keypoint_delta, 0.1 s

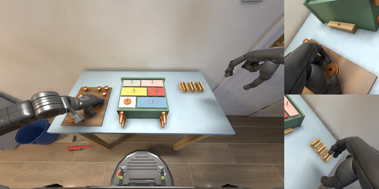R 344 238 248, 0 100 0, -33 0 94, 55, tips 15 12 125, 24 81 125, 6 82 125, -10 40 66, -22 39 59. L -239 462 241, -1 100 0, -50 -1 -86, 17, tips 18 -24 107, 17 -68 108, 7 -44 66, -10 -42 59, -22 -41 54. Base. Head 0 46. Camera 468, 0 80 60, 100 0 0

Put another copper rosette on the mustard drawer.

R500500500501499495498500504t500499500i500500500m500500500r500500500l500501500 L500487501508499513493499487t499490496i502512494m500499499r500500498l500499499 B500500500
